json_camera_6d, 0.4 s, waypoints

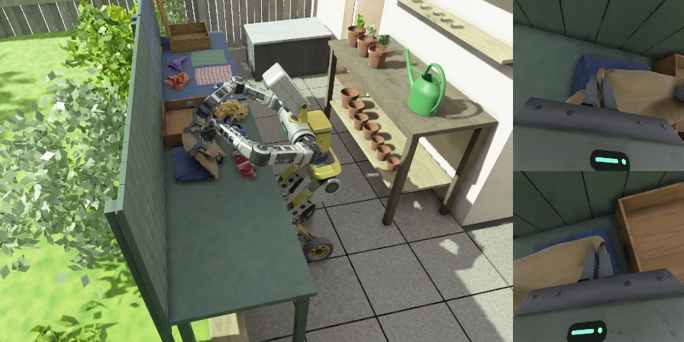R -368 -226 2003, -62 61 49, -15 -71 69, 5. L -322 -98 1857, -62 59 51, -14 -73 67, 8. Base. Camera 2112, -3 -75 -66
{"right": {"position": [-0.368, -0.226, 2.003], "rotation": [-0.767, -0.354, -0.535, -0.152, -0.710, 0.688], "gripper": 0.005}, "left": {"position": [-0.322, -0.098, 1.857], "rotation": [-0.770, -0.347, -0.536, -0.138, -0.730, 0.670], "gripper": 0.008}, "base": [0.000, 0.000, 0.000]}

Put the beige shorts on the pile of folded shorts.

{"right": {"position": [-0.434, -0.202, 2.007], "rotation": [-0.791, -0.332, -0.513, -0.141, -0.718, 0.682], "gripper": 0.004}, "left": {"position": [-0.388, -0.073, 1.859], "rotation": [-0.790, -0.325, -0.520, -0.139, -0.732, 0.667], "gripper": 0.005}, "base": [0.000, 0.000, 0.000]}
